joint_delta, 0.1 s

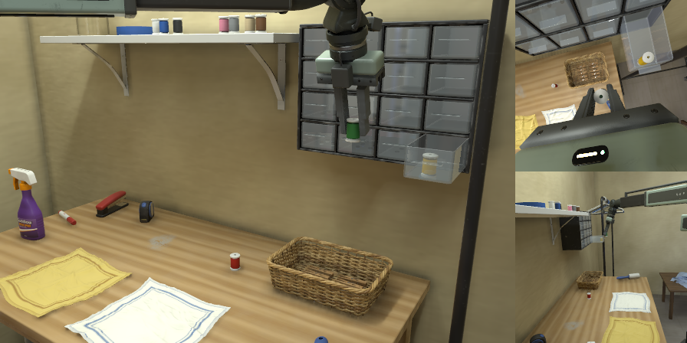R joints 85 207 13 -75 -43, 171 -785 1204, 24 -23 -94, -70 -71 0, 27. Torso joints 946. Camera -641 -434 1363, 94 -19 -27, -20 -98 0

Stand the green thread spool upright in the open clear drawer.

R508550502501492494
